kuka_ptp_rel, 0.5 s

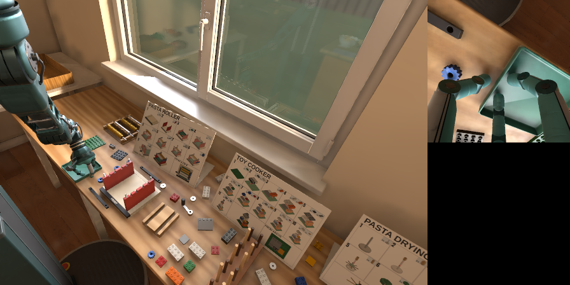R joints -76 23 40 -16 -100 -23, 185 302 20, -1 0 -100, -19 98 0, 30, tips 0 -23 153, 20 12 153, -20 12 153. Torso joints 777. Base. Camera 105 -622 918, 53 55 -64, 77 -63 10

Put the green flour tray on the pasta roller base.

PTP_REL {A1 0.01, A2 0.02, A3 -0.09, A4 0.00, A5 0.08, A6 0.01}
GRIP(17.9)
SET_thumb({thumb_x 0.0, thumb_y 6.1, thumb_z 0.4})
SET_index({index_x -6.4, index_y -3.3, index_z -0.1})
SET_middle({middle_x 5.0, middle_y -4.0, middle_z -0.3})
